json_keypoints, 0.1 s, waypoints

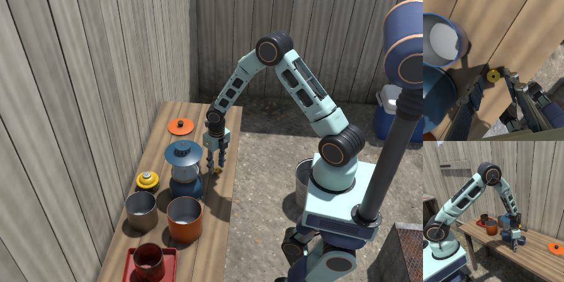R 471 -135 42, 0 0 -100, -54 -84 0, 42. Base. Camera 147 981 1236, 22 -71 -67, -96 -29 -1
{"arm": {"points": [470.3, -135.1, 162.2, 487.6, -108.9, 42.3, 453.9, -161.1, 42.1]}, "base": [0.0, 0.0, 0.000]}

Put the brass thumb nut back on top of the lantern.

{"arm": {"points": [469.7, -134.7, 145.3, 487.3, -108.7, 25.4, 453.6, -160.8, 25.2]}, "base": [-0.4, 0.0, 0.000]}
